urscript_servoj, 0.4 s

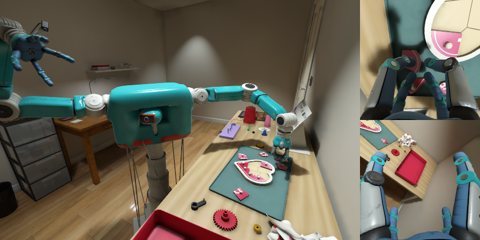R joints 47 90 29 110 -54 93 -71, 299 -334 580, 58 63 -53, 68 -72 -12, 126, tips 0 -73 123, 72 0 123, 0 72 123, -72 0 123. L joints 12 92 -29 90 -88 71 -93, 348 607 67, 0 -1 -100, -10 -100 1, 24, tips 0 19 123, 19 0 123, 0 -18 123, -18 0 123. Torso joints 454. Base. Camera 926 -108 570, -90 27 -33, 30 95 -4
servoj([0.8178, 1.5741, 0.5136, 1.9280, -0.9453, 1.6200, -1.2435]) # right
rq_move(0) # right
set_thumb([0.000, -0.073, 0.123]) # right
set_index([0.072, 0.000, 0.123]) # right
set_middle([0.000, 0.072, 0.123]) # right
set_ring([-0.072, 0.000, 0.123]) # right
servoj([0.2106, 1.6026, -0.5112, 1.5755, -1.5285, 1.2381, -1.6208]) # left
rq_move(207) # left
set_thumb([0.000, 0.019, 0.123]) # left
set_index([0.019, 0.000, 0.123]) # left
set_middle([0.000, -0.018, 0.123]) # left
set_ring([-0.018, 0.000, 0.123]) # left
set_torso([0.454])
set_base([0.000, 0.000, 0.0000])

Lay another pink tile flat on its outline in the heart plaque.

servoj([0.2529, 1.5379, -0.5331, 1.4456, -1.5515, 1.2582, -1.6859]) # left
rq_move(208) # left
set_index([0.018, 0.000, 0.123]) # left
set_ring([-0.019, 0.000, 0.123]) # left
